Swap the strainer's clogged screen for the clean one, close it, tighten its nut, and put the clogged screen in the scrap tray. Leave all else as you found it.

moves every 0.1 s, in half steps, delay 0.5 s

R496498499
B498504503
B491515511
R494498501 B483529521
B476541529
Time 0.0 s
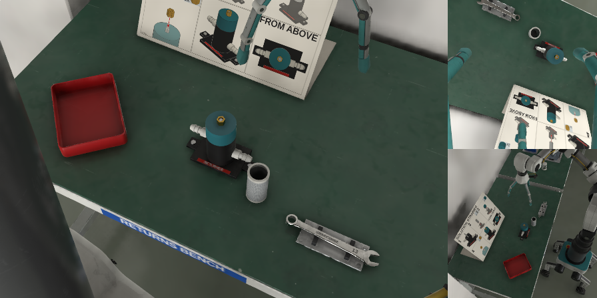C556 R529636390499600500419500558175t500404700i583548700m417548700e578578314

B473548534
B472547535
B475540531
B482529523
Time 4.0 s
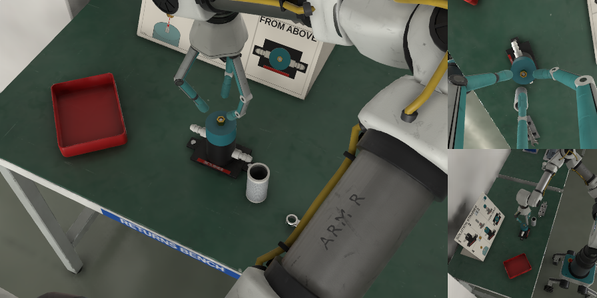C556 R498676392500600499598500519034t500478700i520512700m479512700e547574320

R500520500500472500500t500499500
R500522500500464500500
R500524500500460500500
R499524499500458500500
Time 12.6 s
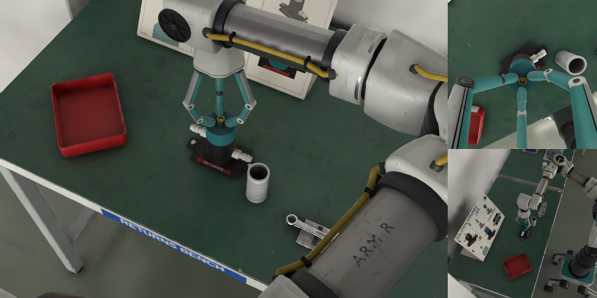C556 R498686392500600499490499401018t500485700i515507699m487507699e559603324

R497498497500648500500
R496498499500648500500
R497498500500648500500e491474497
R497498500501648499500
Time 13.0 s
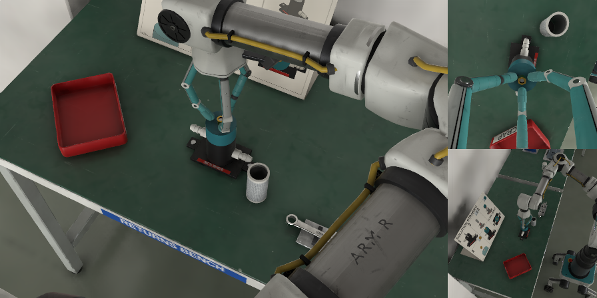C556 R498686392500600500419500441020t500483700i515508699m485508700e558599324

R499498499501648499500
R497496497500648500500e491476497
R499498499501648501500
R497498500501648501500e487472499
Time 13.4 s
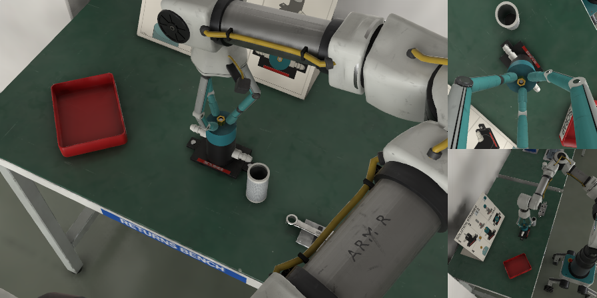C556 R498686392500600500402500520020t500483700i515508699m486509700e557596323

R497500500500648500500
R497498500500648500500e482464499
R497498500500648500500
R497496497500648500500
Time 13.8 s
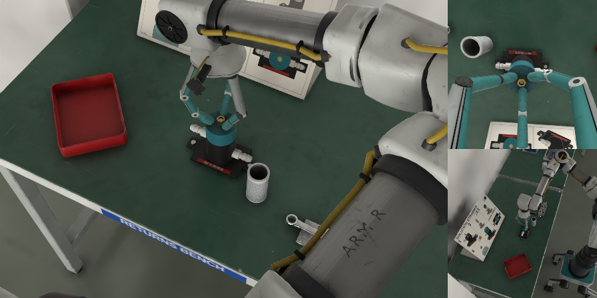C556 R498686392500600500449500586020t500483700i515508699m486509700e555591323

R497496497500648500500e480466498
R499498499500640500500
R497498500501600499500
R497498500501556499500
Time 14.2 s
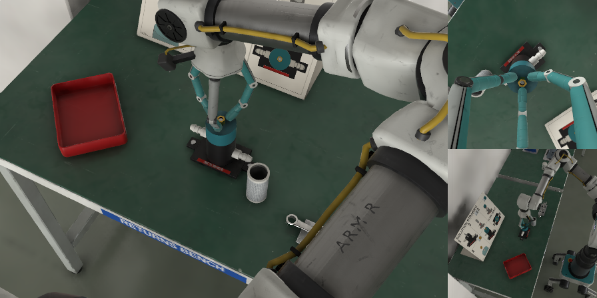C556 R498686392500600500530500596020t500483700i515508699m486509700e553586323

hold
hold
hold
hold
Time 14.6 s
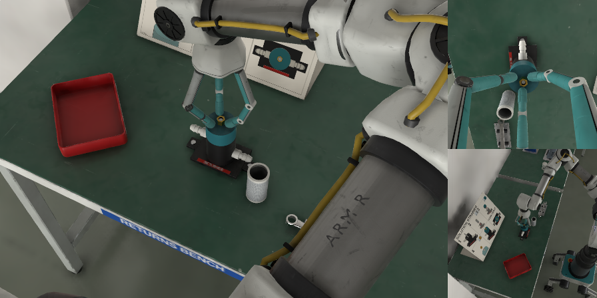C556 R499686392500600499590500543020t500483700i515508699m486509700e549580323

Rt500505500i496498500m504497500
hold
Rt500505500i496498500m504497500
Rt500505500i496498500m505497500
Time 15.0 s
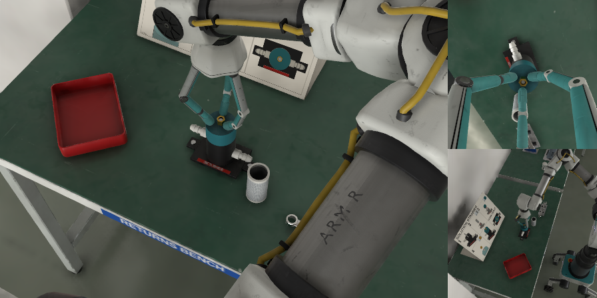C556 R499686392500600500598500519020t500483700i515508699m486509700e548578323

Rt500505500i499500500m501500500
Rt500501499i498499499m502499499
Rt500505498i493496497m507496497
Rt500508496i488492495m513492494
Rt500511496i485491494m515491494
Ri486492494
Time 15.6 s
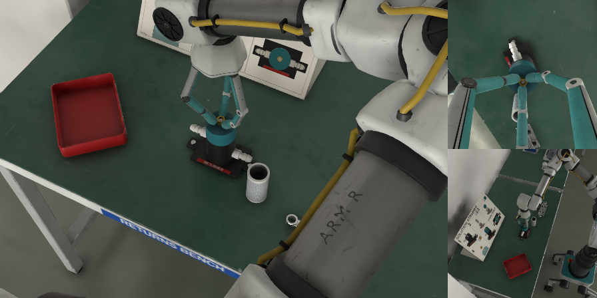C556 R499686392500600500598500520010t500490700i511506700m489506700e548578323

R496496499500476500500
R496496499500434500500e514520500
R497496500500394500500
R499496499500370500500e523534500
R497496500500360500500
R497496500500358500500i488491495m516494494e521536501
R497496500500356500500
R497496500500356500500e517530500
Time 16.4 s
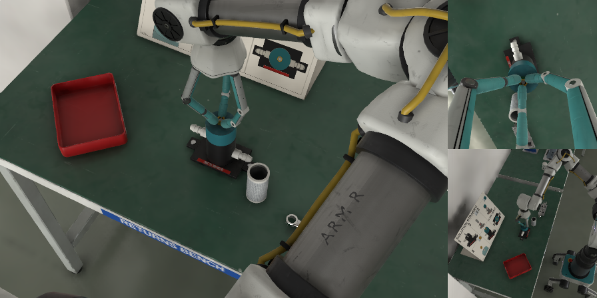C556 R498686392500600500595500531008t500491699i509506699m490505699e549579323

R497496500500356500500
R496496502500358500500
R494496500499358499500e514530500
R494496500500358500500
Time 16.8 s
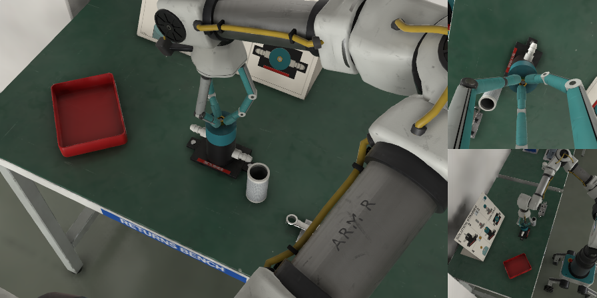C556 R499686392500600500548500588008t500491699i509506699m489504700e553585323

R494496500501358499500e509524503
R494496500500356500500
R494496500500356500500
R494498500500356500500e510526501
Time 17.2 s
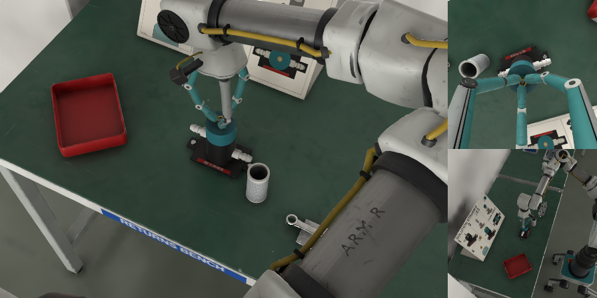C556 R499686392500600500470500595008t500490699i509506699m490505700e555590323

R494498500500358500500
R496496499500358500500
R496496499499358499500e507524501
R496496499500356500500
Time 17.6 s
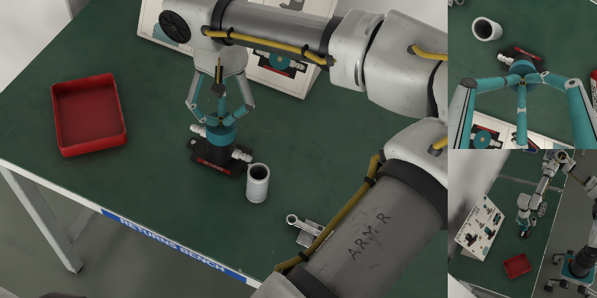C556 R499686392500600500406500535008t500490699i509505699m490504699e557596323

R494498497501356499500e507518498
R494498497500356500500
R496496499500358500500e504518501
R496496499499358499500
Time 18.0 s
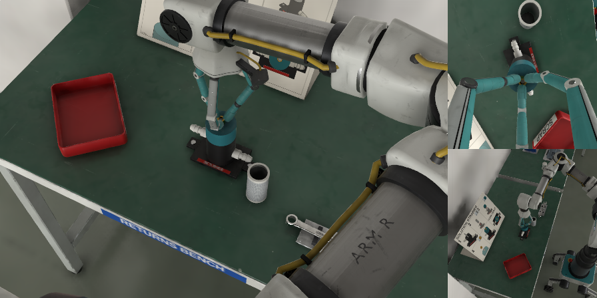C556 R499686392499600500410499457008t500490699i510505699m491505699e559600323

R496498499500358500500e504514499
R496498499500356500500
R497496497500380500500
R497498497500424500500
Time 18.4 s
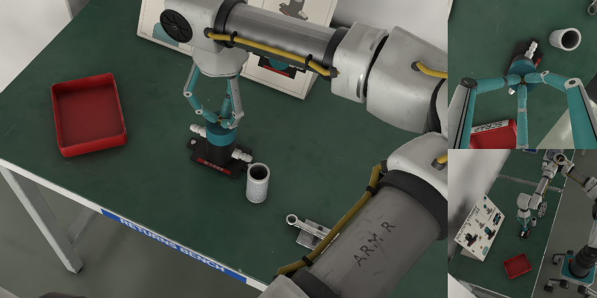C556 R499686392499600500459500409008t500490699i510505699m491505699e559602324

hold
Rt500509497i489493495m512495495
Rt500507497i491495496m510496496
hold
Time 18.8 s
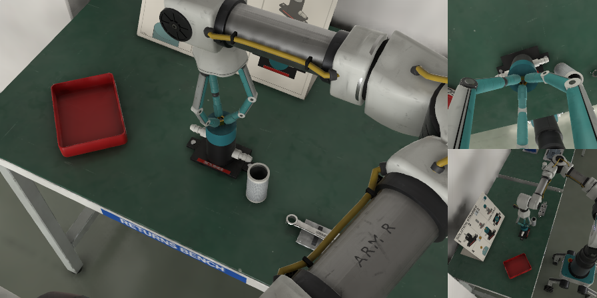C556 R499686392500600499537500407008t500490699i510505699m491505699e559604324

Rt500506498i492496497m507497497
R497496500501502499500t500502500i497499499m502499499
R497496500501508499500t500499500i501500500m499500500
R497498500500528500500t500499500i501501500m499501500
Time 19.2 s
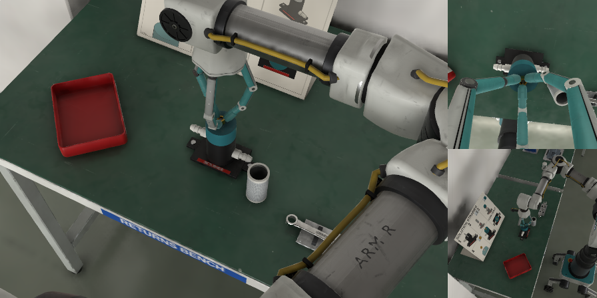C556 R499686392500600499566500425008t500490699i510505699m491505699e560606324

R499498499500552500500t500498500i502501500m499501500
R499498499500588500500t500498500i502501500m498501500e500488497
R499498499500616500500t500496500i503502500m497502500
R496496499500636500500i502501500e497478497
R496498499500644500500m498501500
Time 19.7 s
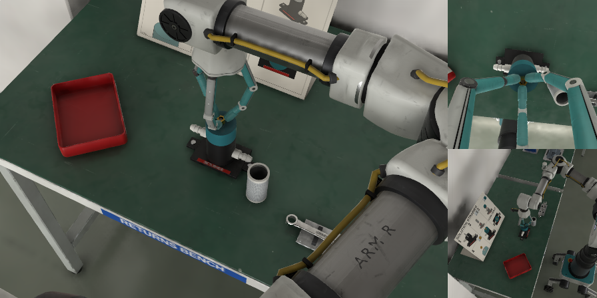C556 R499686392500600500565500424010t500489699i511506699m490506699e560606324

R497498500500648500500t500499500i500501500
R497498500500648500500t500499500m499500500e497480497
R499498499500648500500
R499498499500648500500
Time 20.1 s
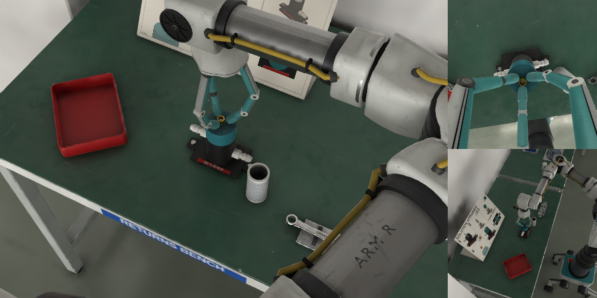C556 R499686392500600500529500404016t500486699i514507699m488507700e560604324

R496496499500648500500e496478499
R497498497500648500500
R497498500500648500500
R496498499500648500500e492478500
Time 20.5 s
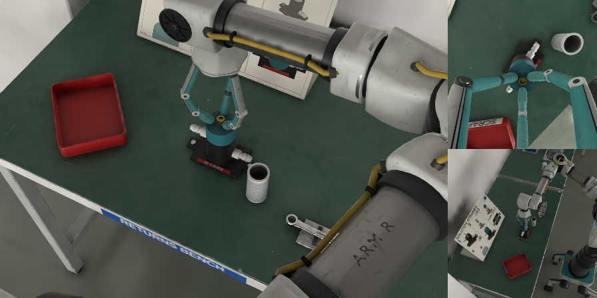C556 R499686392499600500450500413020t500484699i515508699m486508700e559602323

R499498499500648500500
R497496500500648500500e491474497
R499498499500646500500
R497498500500646500500e489470497
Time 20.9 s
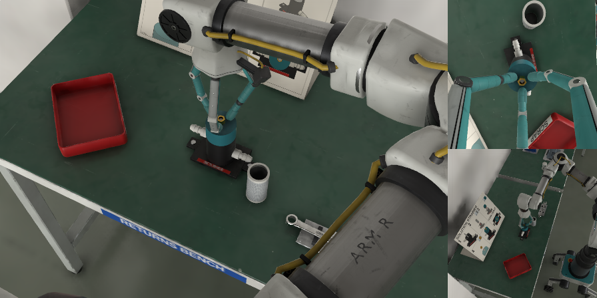C556 R499686392500600500401500489021t500483699i515508699m485509700e558597323

R496498499500648500500
R496496499500648500500
R497498497500648500500e487474499
R499498499500648500500
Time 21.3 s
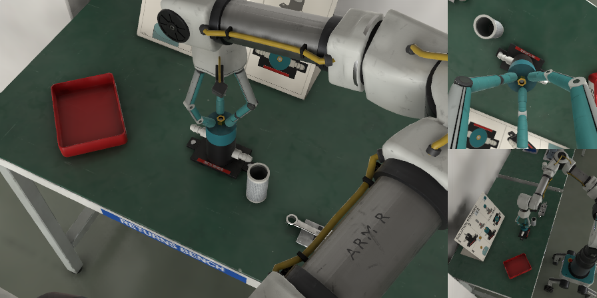C556 R499686392500600500419500558021t500483699i515508699m485509700e557594323

R500498500501648499500e483466498
R497498500501648499500
R497498500501648499500e479464499
R497498500501640501500
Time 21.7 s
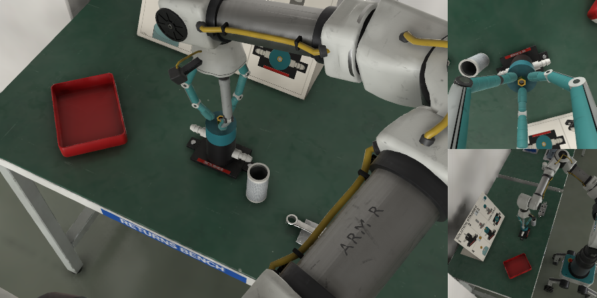C556 R498686392500600500488500599021t500483699i515508699m485509700e554589323

R497498500501602501500
R499498499
R497498497500522500500e494492500
hold
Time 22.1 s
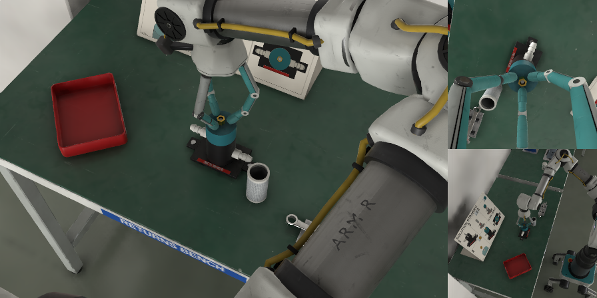C556 R499686392500600500566500576021t500483699i515508699m485509700e552584323

hold
hold
Rt500504500i496498500m505497500
hold
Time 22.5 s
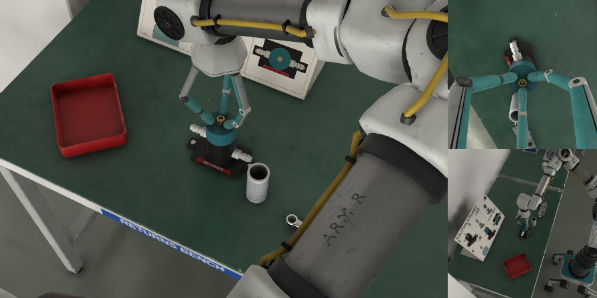C556 R499686392500600500598500522021t500483699i515508699m485509700e549580323

Rt500504500i496498500
Rt500504500i496498500m505497500
Rt500504500i496497500m501500500
Rt500504500i500500499
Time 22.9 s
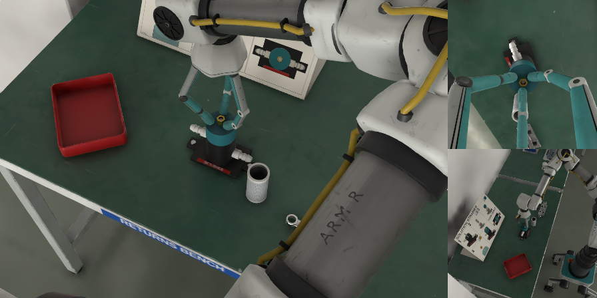C556 R499686392500600500598500519021t500483699i515508699m485509700e548578323

R497498500t500502499i496498498m506497498
Rt500506497i490494496m512493495
Rt500507497i489493496m513492495
Ri489494496m512493495
R497498500500476500500
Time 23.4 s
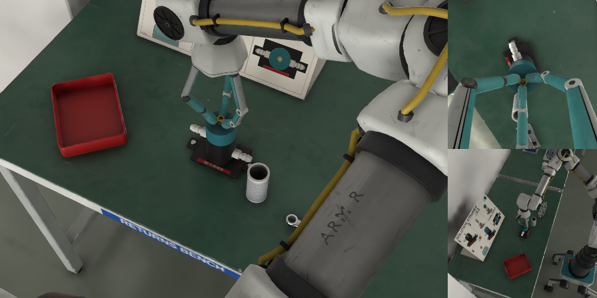C556 R499686392500600500598500519011t500490700i511506700m489507700e548578323

R497498500500432500500
R497498500500392500500m513493495e521532501
R497498500500370500500t500508497
R497496500500362500500i490493496m514494495
R497498500500358500500t500509497i489492495m516494494e521538501
R497496500500358500500t500510497i488491495m517493493
R497496500500356500500i488492495e517532500
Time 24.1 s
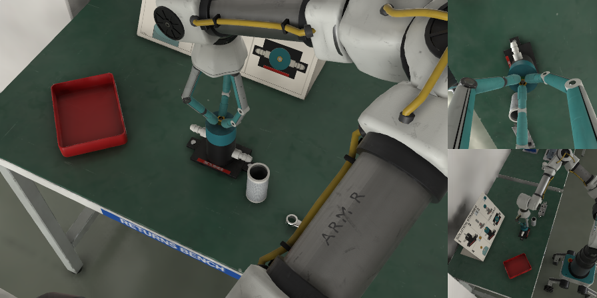C556 R499686392500600500592500538008t500490699i509506699m490505700e550581323

R497496500500356500500
R497498500500356500500t500511496e513528501
R496496499501358499500
R496498499501358499500
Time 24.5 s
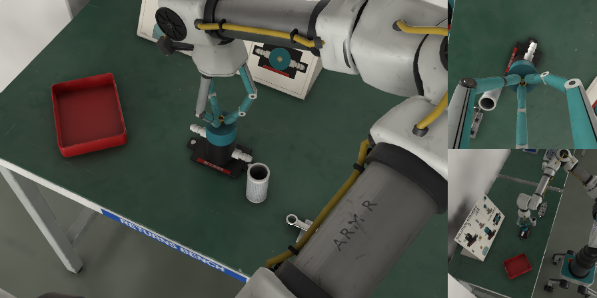C556 R499686392500600500548500588008t500490699i509506699m490505700e553586323

R497496500501358499500e513526498
R497498500499358499500
R497496500499356499500
R497496500499356499500e510526501
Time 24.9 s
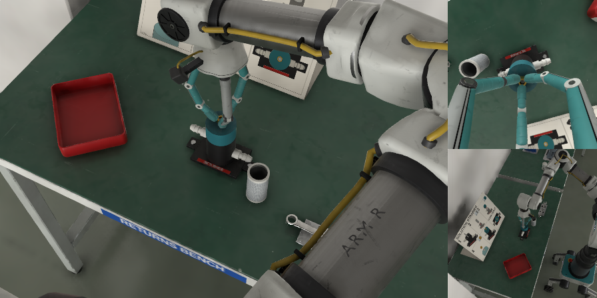C556 R499686392500600500460500592008t500490699i509505699m491504699e556591323

R497498500500356500500
R496496499500358500500e510522498
R496498499500358500500
R496496499500358500500e504518501
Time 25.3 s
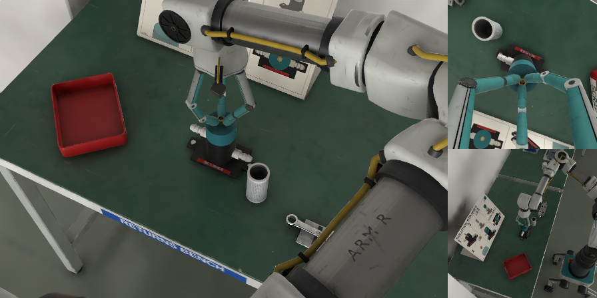C556 R499686392500600500411500545008t500490699i509505699m491505699e557595323

R497496500500358500500
R496496499501356499500
R496498499501356499500e506520500
R497498500500356500500
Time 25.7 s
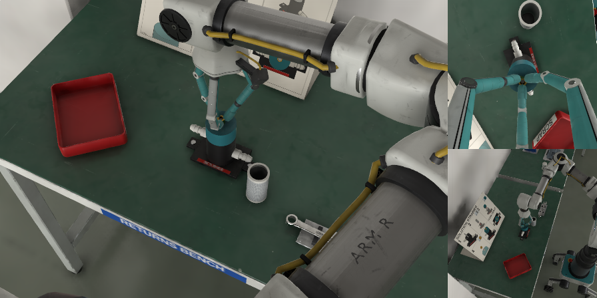C556 R499686392500600500406500466008t500490699i510505699m491505699e558599323

R497496500500358500500
R499496499500358500500e506520500
R499498499501382499500i486492494m515493494
R499498499501424499500
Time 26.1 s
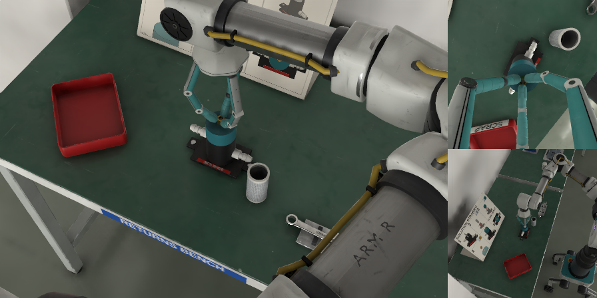C556 R499685392499600500459500409008t500490699i510505699m491505699e559602324

hold
hold
hold
hold
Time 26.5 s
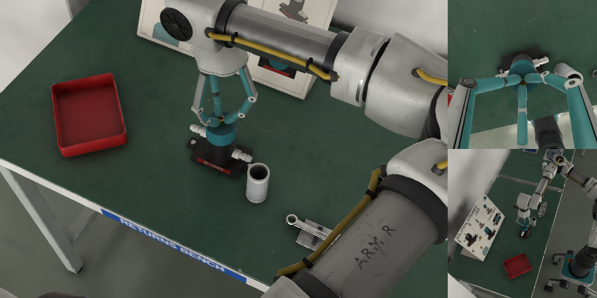C556 R499686392499600500546500411008t500490699i510506699m491505699e560606324

R499498499500502500500t500508497i490494496m512495495
R497498500500508500500t500503499i497498499m504498499
R497496500500528500500t500499500i501500500m499500500
R499498499500552500500t500499500i501501500m499501500e499492499
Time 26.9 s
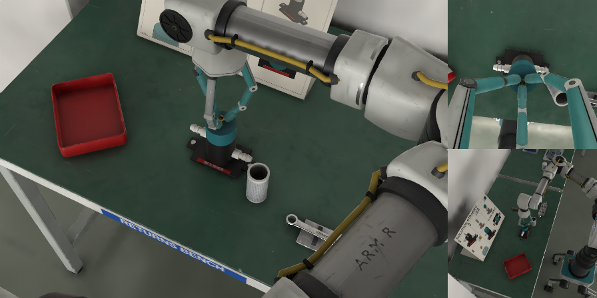C556 R499686392500600500566500425008t500490699i509506699m491505700e560606324

R499498499500586500500t500498500i502501500m499501500
R497498497500612500500t500498500m499501500e497482497
R496498499500630500500t500496500i503502500m497501500
R497498500500636500500
R497498500500640500500t500498500e499486499
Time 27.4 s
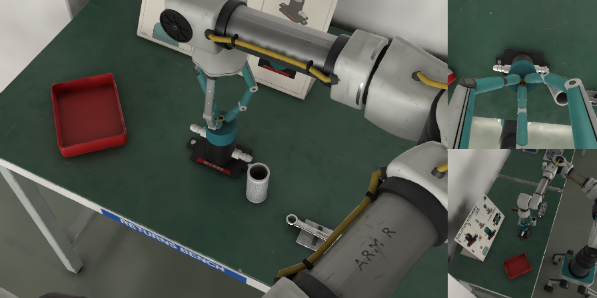C556 R499685392500600500559500419011t500489699i510506699m489506700e560606324

R497498500500640500500t500499500m499501499
R497498500500640500500i501500500e497480497
R497496497500640500500
R497496497500640500500e494476497
